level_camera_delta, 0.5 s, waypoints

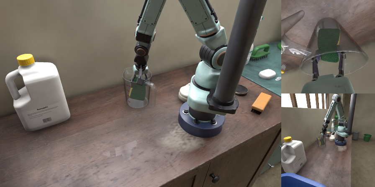R -9 448 695, -7 94 34, -97 1 -23, 47. Camera 545, 0 59 81, 100 0 0

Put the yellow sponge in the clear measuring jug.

R500508500499500501521
